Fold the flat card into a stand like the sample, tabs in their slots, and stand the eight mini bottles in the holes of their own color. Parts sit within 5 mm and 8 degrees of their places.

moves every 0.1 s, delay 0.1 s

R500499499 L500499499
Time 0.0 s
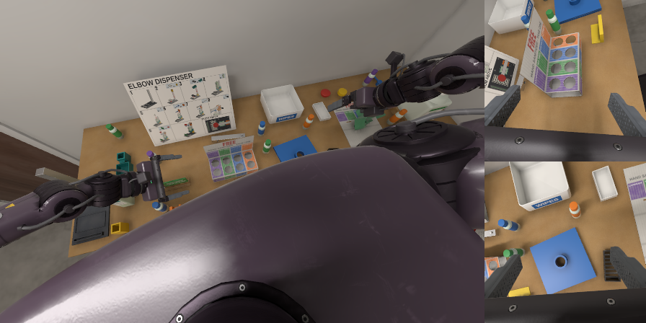C567 R588619348484589542599514508110e613507263 L453642297564565541522536409110e376551216 E472567

E510497
E536488
E567478
E589470
E592469
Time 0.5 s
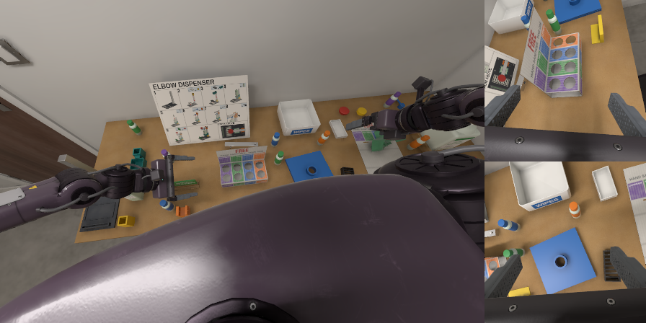C563 R612620324494590544598514485110e617508236 L469643305571565526501536407110e376553244 E485562

R499499498 E573476
hold
L499500499
hold
hold
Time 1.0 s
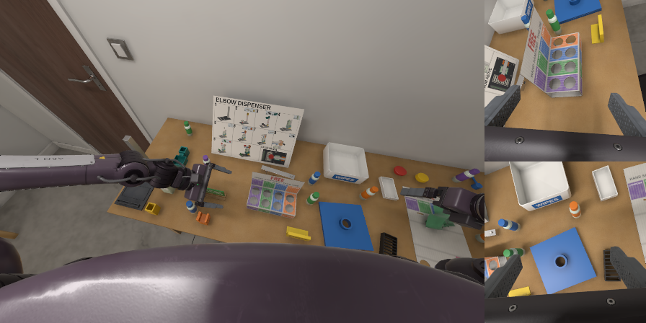C558 R631622293505590544591514461110e614509206 L488644310575565507478536409110e382554274 E500557

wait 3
B500499500
B498495498
B496489495
L501499498 B494482493
B492476491
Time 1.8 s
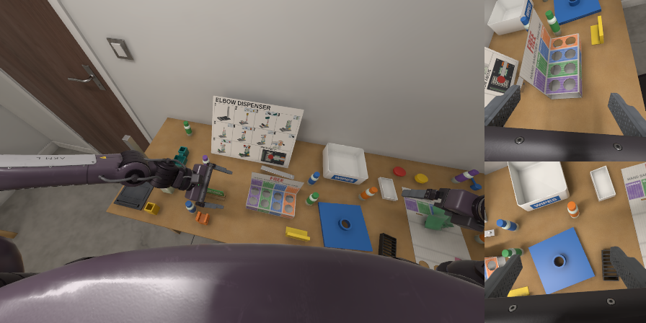C558 R632621292506590544591514461110e617509205 L489644310576565507478536409110e385554274 E500557

B490471489
B488466487
B487461485
B485456483
B484452481
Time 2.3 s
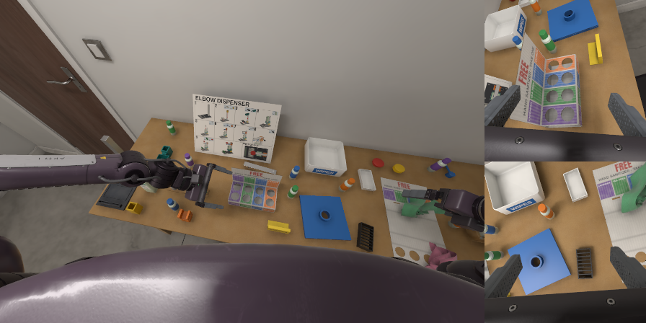C558 R632621293505589544591514461110e617509204 L489644310576565507477536409110e386554274 E500557

B482449480
B481446478
B480443477
B479441477
B479440477
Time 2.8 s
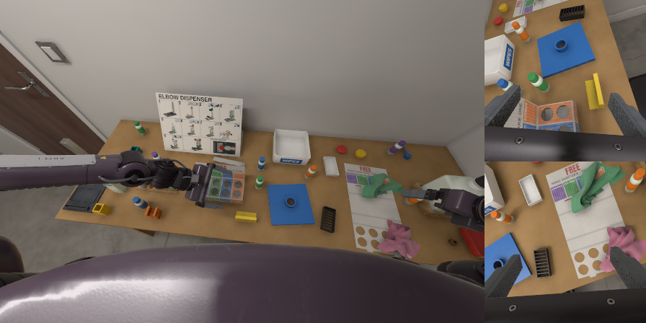C558 R632622292505590544591514461110e614509206 L488644310576565507477536409110e383554274 E500557

B479439476
B479439476
B479440476
B479441477
B480443478
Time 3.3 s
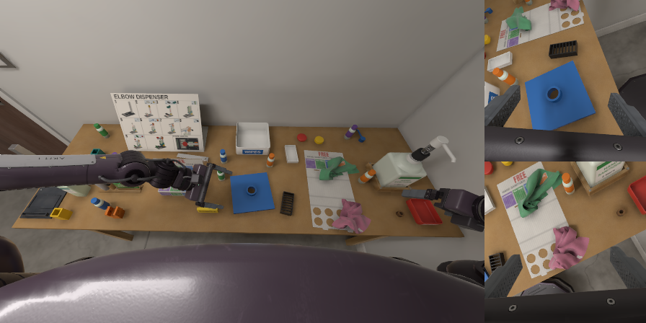C558 R631622293505590544591514461110e617509204 L488644310575565507477536409110e386554274 E500557

B481445479
B482448479
B483451481
B484456482
B486460484
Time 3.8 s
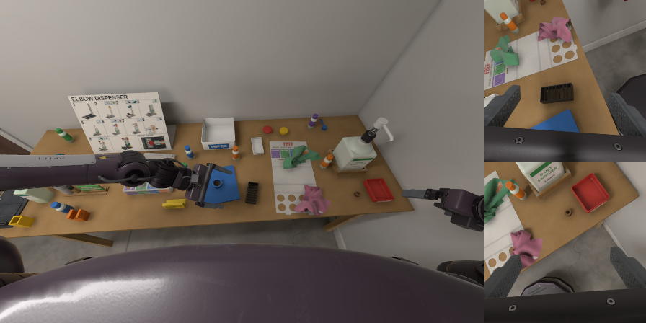C558 R631622293505589544591514461110e613509206 L488644310575565507477536409110e382554274 E500557

B488465486
B490470489
B492476491
B494481493
B496487495
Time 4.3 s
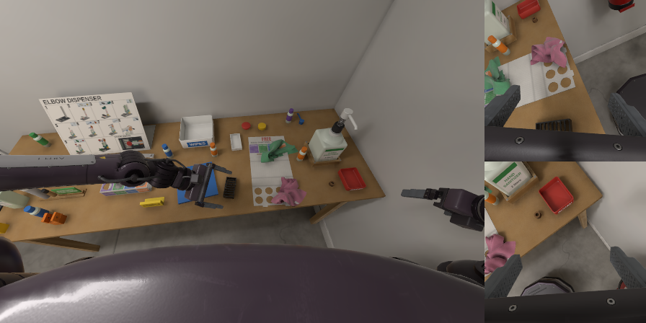C558 R631622293505589544591514461110e613509206 L488644311575565507477536409110e381554274 E500557

B498493497
hold
hold
hold
hold
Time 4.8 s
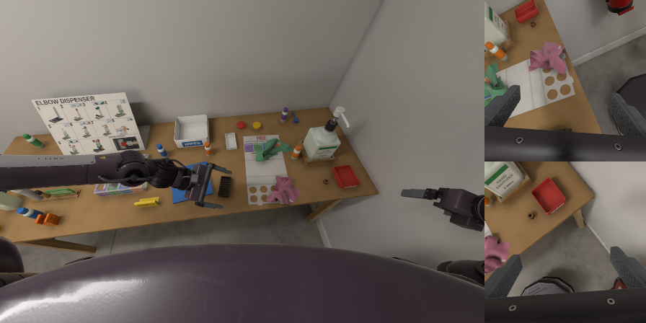C558 R631622293505590544591514461110e614509206 L488644310576565507477536409110e382554274 E500557

hold
R489505503499499500460 L501499497495494496460e495509491
R475510508497497500460 L501499496489488491460
R464513512496495499460 L500499496484483486460
R457516515495494499500 L501498496480479483500
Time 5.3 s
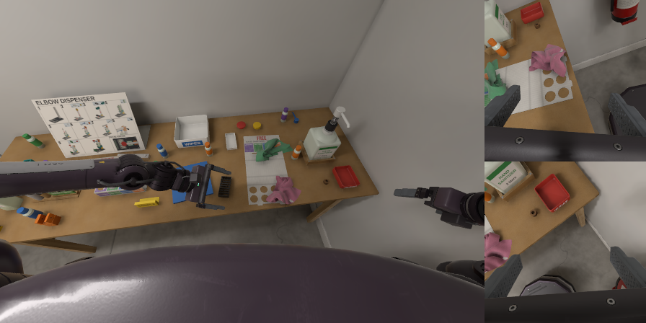C558 R624625296504591542592513464110e618512211 L489644310580559510492527404110e380559270 E500557

R454518516495494499500 L501499495477479481500
R455518516495495499460 L502498494476480479460
R456518516495495499460 L502498494476482479460
R456518516495494500469 L502499494475483479468
R456518516494494500500 L501501493475485478500
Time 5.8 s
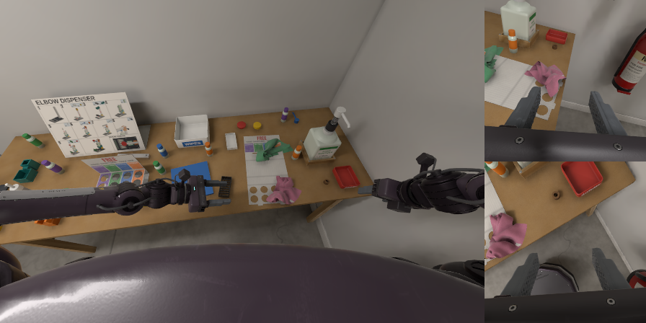C558 R602634303502594534596508472059e629525225 L490644307591536520528483405053e379566264 E500557

R456518516494494499500 L501503493475487477500
R455519516495494499500 L501507492474488476500
R454519516495495499500 L500512492474490476500
R454518515495495499500e481567548 L500524490476492477500
R454518515494494500500e475546552 L501534487478493478500
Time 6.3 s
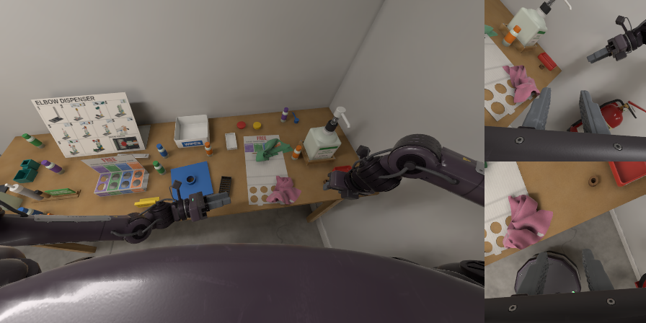C558 R575646314500597523598505482042e630570253 L491648303594504534525425439035e385585260 E500557

R455518516494494499500e472530554 L501534486483495482500
R455518515495494499500e469518553 L500529489488497487500
R455517515495494499500e468509550 L500517494494499494500
R455517515495494500500e465503548 L500506497
R455518516495494500500e462497546
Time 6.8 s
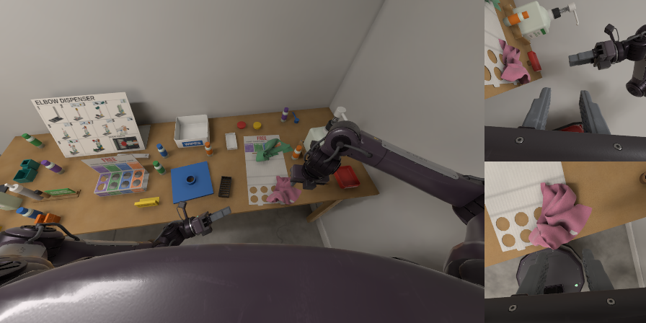C558 R553655322499599513600502493042e616579276 L491662298591490540508409460035e394601255 E500557

R456518516495494500500e459493544
R456517516495494500500e455490541 L500499499500500500500
R458517514495495499500e452488537
R464514512496496499500e456490528
R473510510497496500500
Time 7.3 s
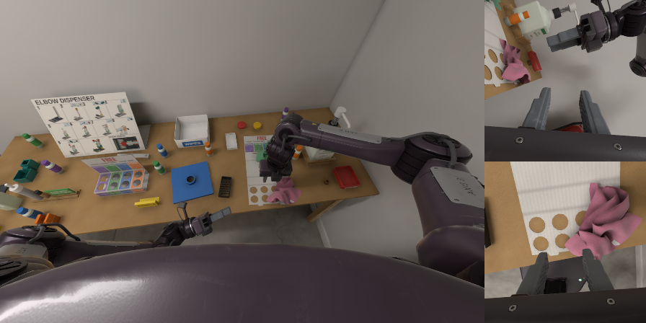C558 R529665330500600503600500503042e593575298 L491663298591490540508409460035e394601255 E500557

R486505505
hold
R501499498
hold
hold
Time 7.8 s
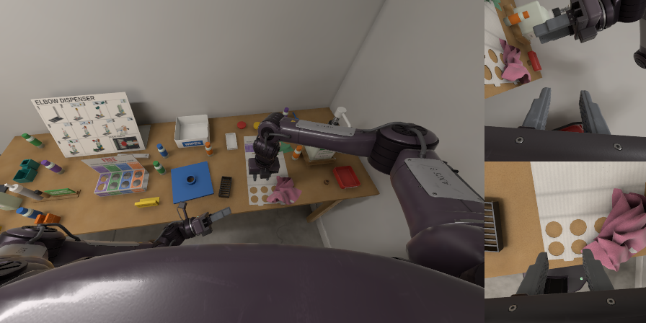C558 R522668333500600500600500507042e584575303 L491663298591490540508409460035e394600255 E500557

hold
hold
hold
R501499498
hold
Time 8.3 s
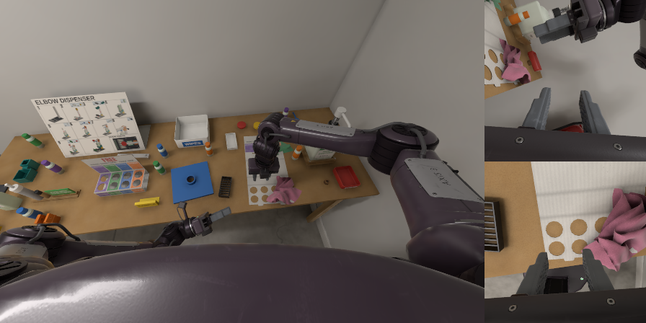C558 R522668333500600500600500507042e584575303 L491663298591490540508409460035e395600255 E500557

hold
hold
R501502499 L501502499
R501508499e499508501 L501508499e501509502
R500516499e499517501 L501516499e500517502
R500522499e498522501 L501522499e501523501
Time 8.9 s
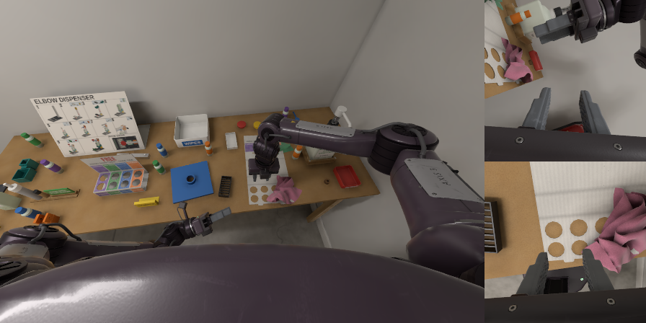C558 R522669333500600500600500507042e584574303 L491663298591490540508409460035e395600255 E500557

R500524500e498523500 L500525500e503525500
R501524499e498523500 L500525499e503525500
R501522498e499523500 L501522499e502523500
R501518498e499520500 L501517498e499519501
R501511499e500515501 L501511499e496514502
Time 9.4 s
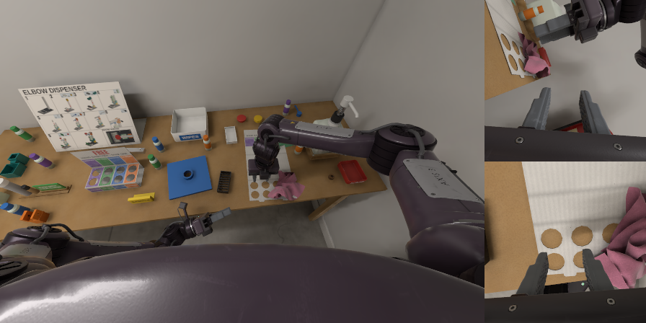C558 R521670333500600500600500507042e584574303 L491664298591490540508409459035e396601255 E500557

hold
hold
hold
hold
hold
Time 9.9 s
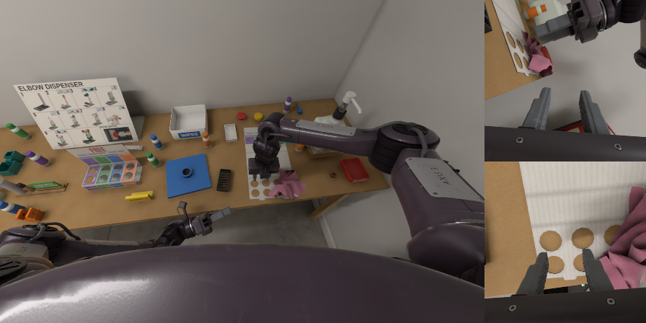C558 R522668333500600500600500507042e584574303 L491663298591490540508409460035e395600255 E500557

R501510500
R501520500
R502525500
R502525501
R501521500
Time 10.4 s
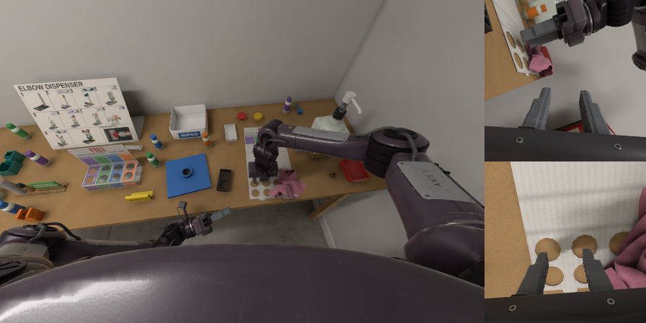C558 R522678334500600500600500507042e581579302 L492663298591490540508409460035e395600255 E500557

R500515499
R501508499
hold
R501503499500500500474
hold
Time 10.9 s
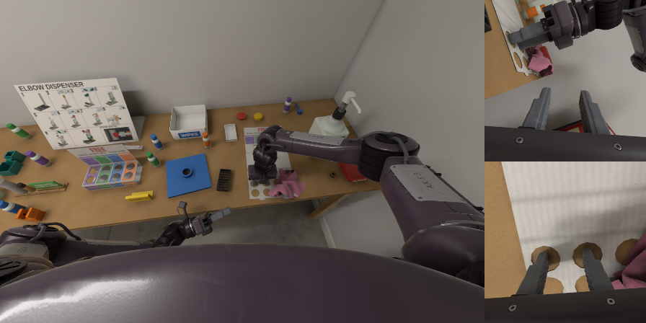C558 R522682334500600500600500507042e580580302 L491663299591490540508409460035e395601256 E500557

hold
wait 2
R502503498
L501499499
R502503498500500500494
R502501498
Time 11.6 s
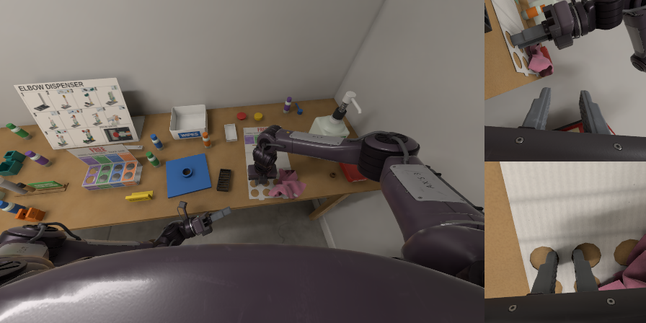C558 R522682334500600500600500507020e580580302 L492663298591490540508409460035e395600256 E500557

R502497498
R502495498
hold
hold
hold
hold
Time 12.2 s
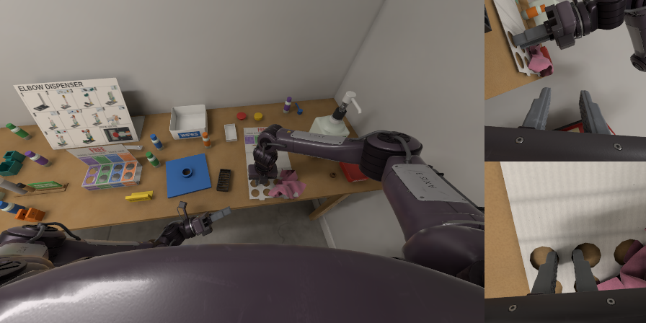C558 R522681334500600500600500507020e581580302 L492662298591490540508409460035e395600255 E500557

B498500500
B491499500
B482498500
B472497500
B463496500
B455494500
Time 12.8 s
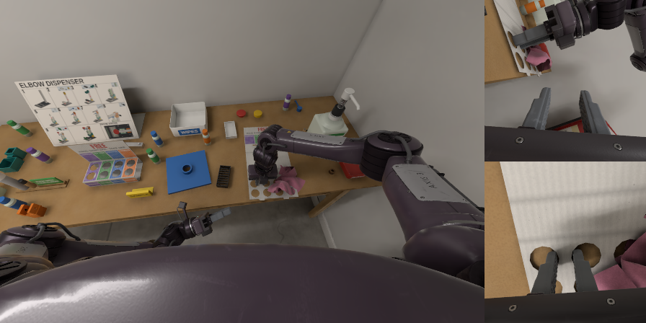C559 R522681332500600500600500507020e581580300 L492663297591490540508409460035e395600253 E500557

B449493500
B443493500
B439493500
B436493500
B434492500
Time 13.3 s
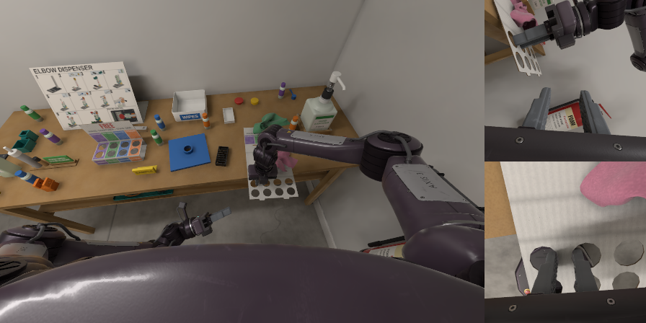C558 R522681333500600500600500507020e581580301 L491663298591490540508409460035e394600255 E500557

B433492500
B433492500
B436492500
B440493500
B445493501
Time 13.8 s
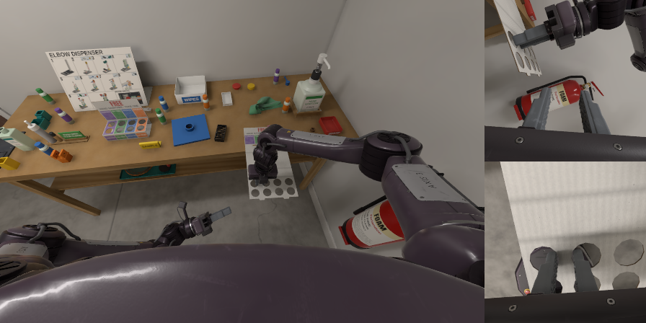C558 R522680334500600500600500507020e581580302 L492662299591490540508409459035e395600256 E500557

B450494500
B457495500
B465496500
B474497500
B484498500
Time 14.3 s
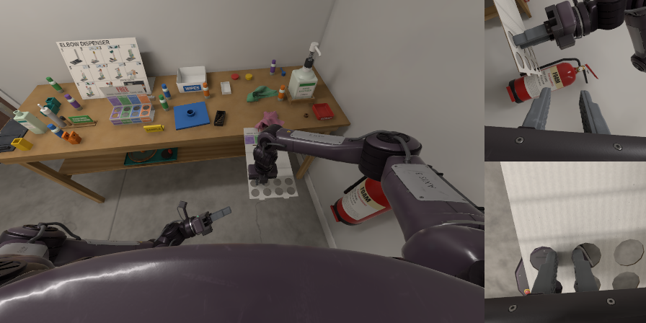C558 R522680335500600500600500507020e580580303 L491662299591490540508409459035e395601257 E500557

B493499500
hold
hold
hold
hold
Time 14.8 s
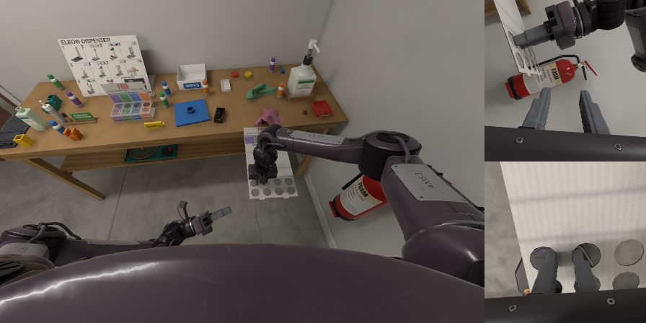C558 R522681334500600500600500507020e581580301 L492663298591490540508409460035e395600255 E500557

R496489492506498500500
R491479486511496501500 L501499499
R489475478514493501500
R488475472515490502500
R488476468516489503500
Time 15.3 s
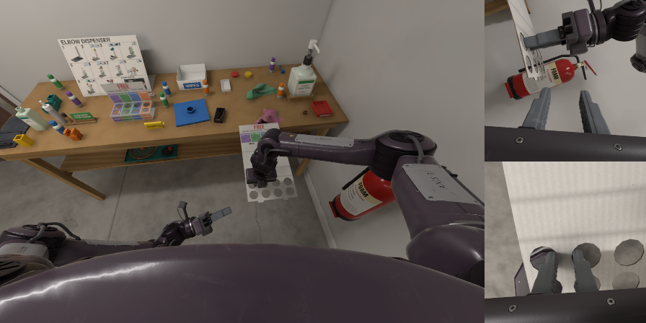C558 R519673328499599514599500513020e587578301 L492662298591490540508409460035e395600255 E500557

R489477467515489503500
R492481472514489504500
R495487480512490504500
R498493489507494503500
hold
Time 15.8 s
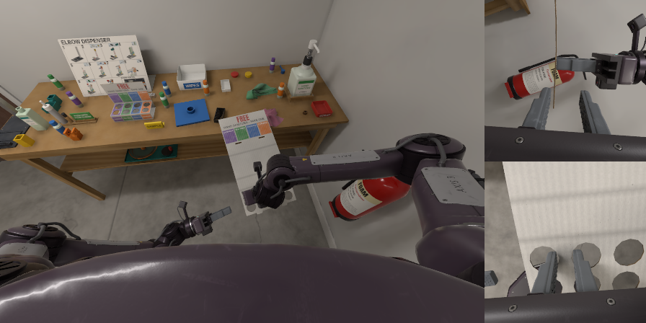C558 R514663314487591539594500533019e596576297 L492662299591490540508409460035e395600256 E500557

hold
R500500499
B501500500
B504500500
B509500501
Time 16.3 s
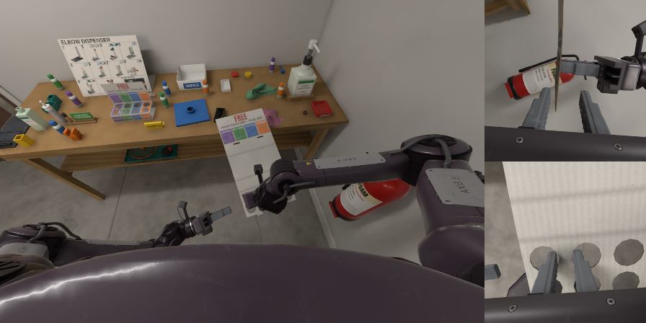C558 R513662313485590540594500535019e597576297 L492662299591490540508409459035e395600256 E500557

B515500502
B521499503
B527499503
B533499504
B538499505
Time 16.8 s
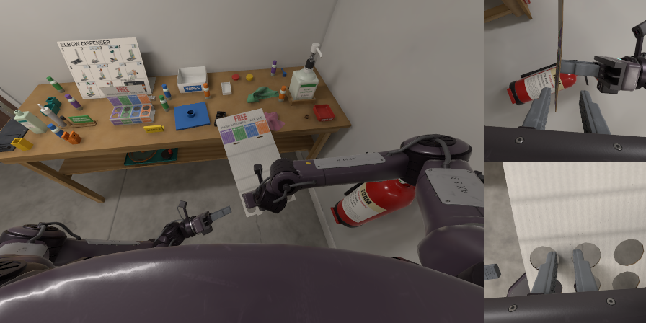C558 R513662313485590540594500535019e597576297 L492663299591490540508409460035e395601256 E500557

B541499505
B545499505
B549499506
B551499506
B553499506
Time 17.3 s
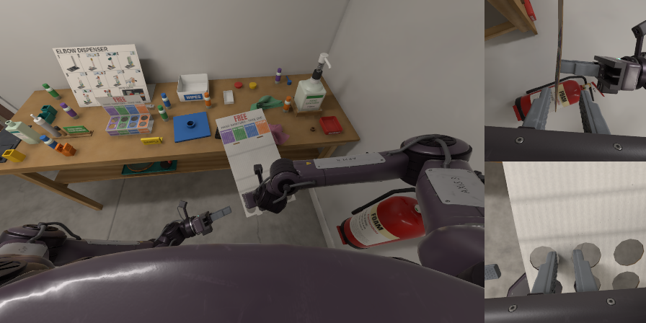C558 R513662313485590540594500535019e596576300 L492662299591490540508409460035e395601259 E500557

B554499507
B555499507
B554499507
B553499506
B552499506
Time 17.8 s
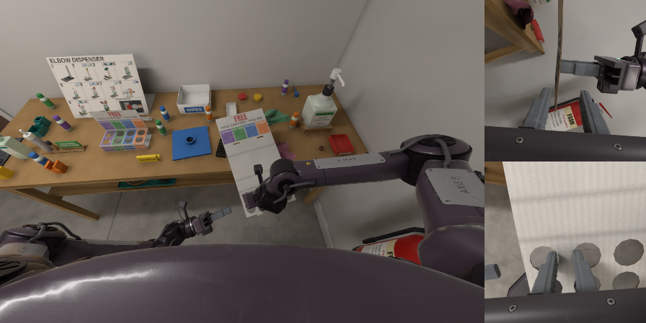C558 R513662313485590540594500535019e597576296 L492662299591490540508409460035e395600255 E500557

B550499506
B546499506
B542499505
B538499505
B534499504
